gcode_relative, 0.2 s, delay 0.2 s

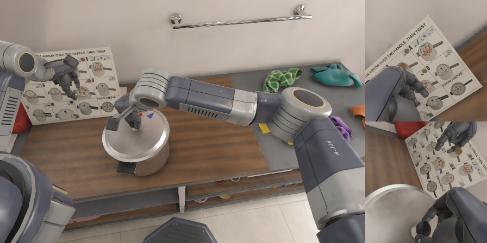R 390 237 227, 0 0 -100, 43 90 0, 10, tips 15 29 124, 15 64 125, 6 45 63, -10 43 55, -22 42 51. L 463 466 255, 0 0 -100, -94 -34 0, 24, tips 15 -20 124, 15 -74 125, 6 -43 74, -10 -40 66, -21 -39 60. Base. Head 12 54. Camera 105 17 693, 57 11 -82, 20 -98 0

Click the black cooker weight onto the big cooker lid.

T1 G91 G1 X0.0 Y0.0 Z0.0 A0.0 B0.0 C0.0 S17.9
T1 M100 (thumb) -0.1 -4.5 0.2
T1 M100 (index) 0.0 4.6 0.3
T2 G91 G1 X0.0 Y0.0 Z0.0 A0.0 B0.0 C0.0 S23.7
